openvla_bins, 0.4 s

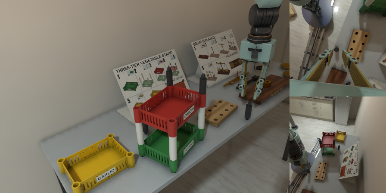R 485 -21 1048, 7 88 47, -78 -25 58, 42. Base. Camera 683, -9 -87 -48

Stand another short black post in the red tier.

131 134 133 128 128 128 60 128 128 128
